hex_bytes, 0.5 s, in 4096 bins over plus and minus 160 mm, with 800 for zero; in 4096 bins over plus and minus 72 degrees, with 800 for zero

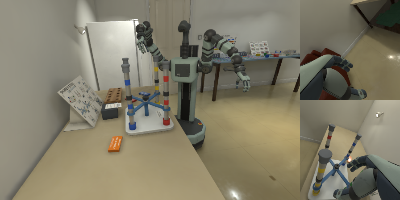R -36 90 1123, 36 92 -17, -38 -2 -93, 57, tips 13 4 104, 20 74 105, 5 74 105, -8 34 55. L 605 354 940, 1 100 1, -21 -1 98, 57, tips 13 -4 104, 20 -74 105, 5 -74 105, -8 -34 55. Base. Camera 521, -2 40 92, 100 5 0

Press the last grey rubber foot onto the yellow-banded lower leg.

66770E780800800800498800800800800800800800800800800800800800800800800800800495800800800800800800800800800800800800800800800
